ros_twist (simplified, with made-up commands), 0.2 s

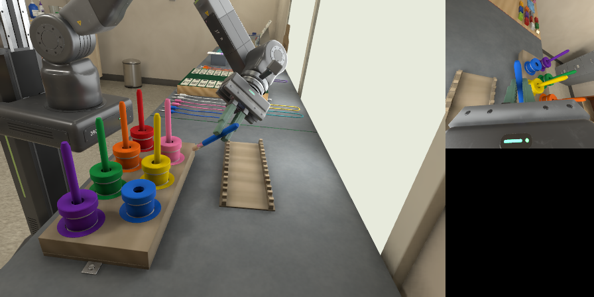R 551 -124 147, -21 -80 -56, -74 -25 63, 11. Camera 693 -635 382, -23 86 -46, 95 30 7

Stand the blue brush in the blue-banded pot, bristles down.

twist: {linear: {x: -0.064, y: -0.102, z: 0.072}, angular: {x: -0.83, y: -0.50, z: -0.90}}
gripper: {position: 0.000}
